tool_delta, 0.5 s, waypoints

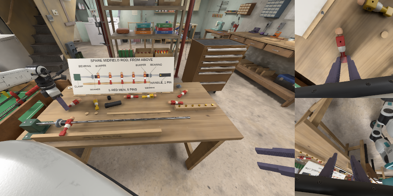R 408 394 117, -59 71 39, -55 0 -84, 46. L -546 486 448, 0 100 0, 79 0 -61, 21. Base. Head 25 42. Camera 1352, 0 67 74, 100 0 0

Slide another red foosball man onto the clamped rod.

R500500500 L529561457499498493479 B500500500 E500500
